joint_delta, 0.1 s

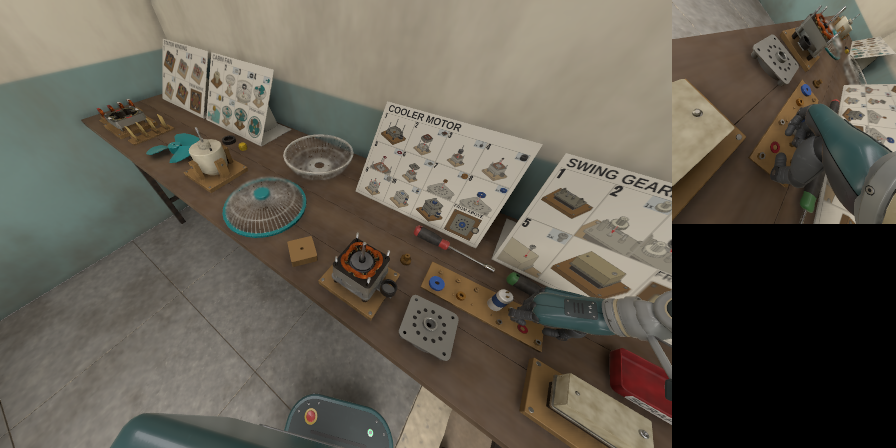R joints 78 97 -100 109 120 -52 -83, 366 -370 35, 11 -7 -99, 26 97 -4, 17, tips 17 24 106, 17 70 108, 6 44 75, -10 40 66, -22 39 60. Torso joints 648. Base. Camera 124 11 566, 64 13 -76, 20 -98 0

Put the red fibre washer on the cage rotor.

R481446480424569471466499t500500500i500500500m500500500r500500499l500500500 B500500500
